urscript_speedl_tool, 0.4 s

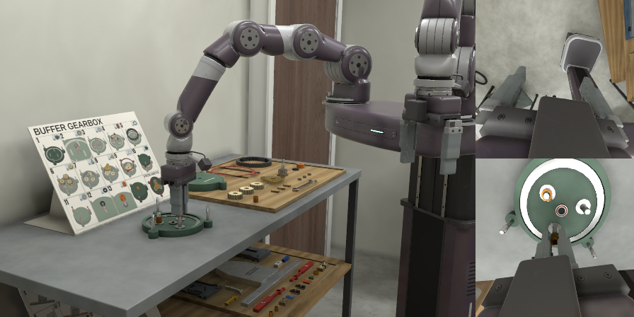R -145 424 1396, 0 100 0, 43 0 90, 14. L 351 209 1009, 0 100 0, -41 0 91, 94. Base. Camera 483, 0 20 98, 100 -1 0

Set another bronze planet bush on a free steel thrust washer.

speedl(in_tool([0.000, -0.001, 0.011, 0.00, 0.00, 0.00]), a=5) # right
rq_move(255) # right
speedl(in_tool([0.000, 0.000, 0.000, 0.00, 0.00, 0.00]), a=5) # left
rq_move(0) # left
set_base([0.000, 0.000, 0.000])
